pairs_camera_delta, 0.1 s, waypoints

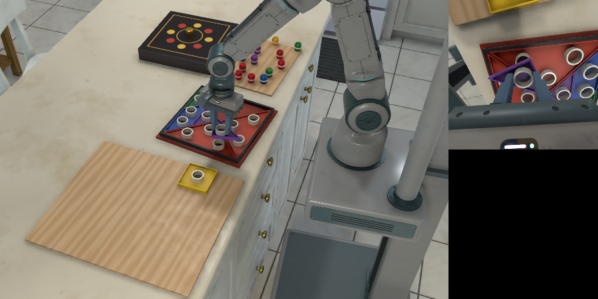R -8 -63 1534, -1 72 69, -88 -33 34, 33. Base. Camera 1096, 0 -72 -69

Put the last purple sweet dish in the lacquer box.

position x=+32 y=-42 z=+44 rotation rx=+0.4 ry=-7.4 rz=-6.8 grip=-10 | base forward=+0 left=+0 turn_left=-0.1
